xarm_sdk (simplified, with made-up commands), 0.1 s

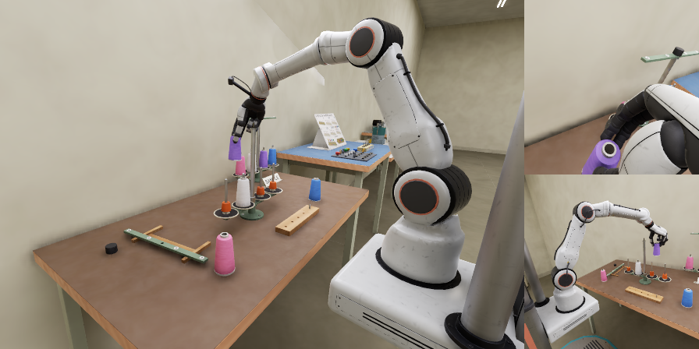R 806 -146 307, 25 23 -94, 70 -71 1, 35, tips 22 35 177, 34 92 178, 9 92 178, -14 61 80, -31 60 72. Base. Camera -11 640 458, 62 -73 -27, -76 -65 3
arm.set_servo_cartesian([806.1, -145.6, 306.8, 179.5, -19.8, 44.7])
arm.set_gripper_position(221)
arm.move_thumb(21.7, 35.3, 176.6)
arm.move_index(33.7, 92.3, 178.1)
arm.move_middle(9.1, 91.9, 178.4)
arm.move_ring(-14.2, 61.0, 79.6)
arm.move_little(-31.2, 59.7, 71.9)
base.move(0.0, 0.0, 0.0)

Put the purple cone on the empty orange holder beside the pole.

arm.set_servo_cartesian([762.3, -165.6, 324.7, 179.8, -19.6, 49.1])
arm.set_gripper_position(129)
arm.move_thumb(22.7, 50.7, 173.7)
arm.move_index(32.5, 84.2, 176.1)
arm.move_middle(8.8, 83.9, 175.8)
arm.move_ring(-14.6, 60.6, 79.8)
arm.move_little(-30.6, 59.7, 71.7)
base.move(0.1, 0.1, 0.0)
